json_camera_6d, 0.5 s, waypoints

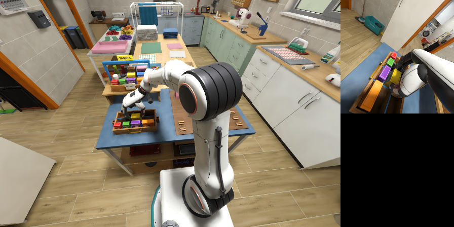R -228 12 755, -2 65 76, -99 8 -10, 52, tips 22 31 176, 34 104 178, 9 104 178, -14 61 79, -31 60 72. Base. Camera 686, 0 -65 -76
{"arm": {"position": [-0.228, 0.012, 0.755], "rotation": [0.127, 0.758, -0.640, -0.992, 0.083, -0.099], "gripper": 0.052, "thumb": [0.022, 0.031, 0.176], "index": [0.034, 0.104, 0.178], "middle": [0.009, 0.104, 0.178], "ring": [-0.014, 0.061, 0.079], "little": [-0.031, 0.060, 0.072]}, "base": [0.000, 0.000, 0.000]}

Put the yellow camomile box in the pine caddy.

{"arm": {"position": [-0.228, 0.012, 0.755], "rotation": [0.126, 0.758, -0.640, -0.992, 0.082, -0.099], "gripper": 0.061, "thumb": [0.021, 0.027, 0.177], "index": [0.034, 0.108, 0.178], "middle": [0.009, 0.108, 0.178], "ring": [-0.014, 0.062, 0.079], "little": [-0.031, 0.060, 0.072]}, "base": [0.000, 0.000, 0.000]}
